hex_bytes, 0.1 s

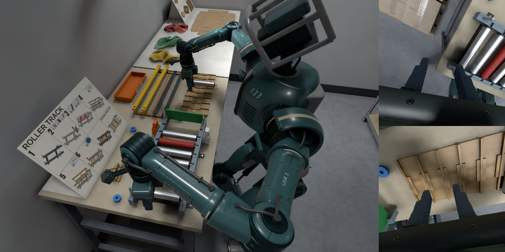R 7 727 1035, 15 99 -3, 20 0 98, 37. L -112 611 337, 0 100 0, -1 0 100, 45. Base. Camera 843, 0 70 71, 100 0 0

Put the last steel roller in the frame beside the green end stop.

7F894183280D81C7FEA9980080080080080080097C800800800
